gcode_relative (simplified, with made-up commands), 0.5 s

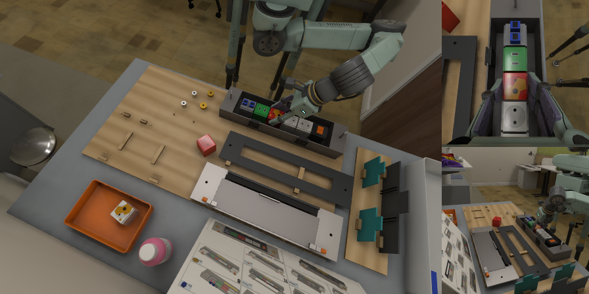R 498 88 60, -6 -45 -89, -99 15 0, 44. Base. Camera 920 -17 624, -42 -7 -90, -24 97 4

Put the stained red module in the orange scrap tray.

G91 G1 X0.0 Y0.1 Z7.8 A0.0 B0.0 C0.0 S39.5
